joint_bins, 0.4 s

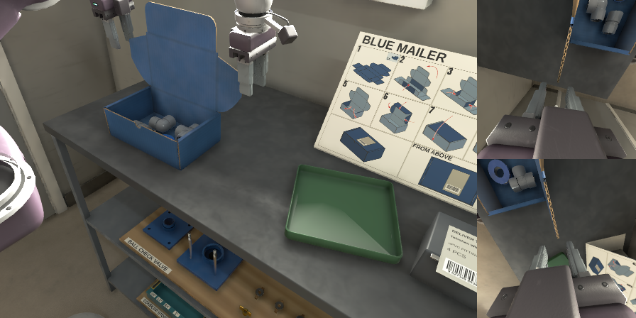R joints 1 47 4 74 -1 50 -90, 587 -201 192, 9 -1 -100, 100 -2 9, 40. L joints 4 47 1 80 -1 47 -92, 579 228 190, 11 1 -99, -99 -4 -11, 40. Torso joints 796. Base. Camera 27 -558 505, 65 45 -62, 59 -80 4

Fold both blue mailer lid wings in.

129 131 127 124 130 129 121 108 128 128 128 128 128 128 128 108 128 128 128 128
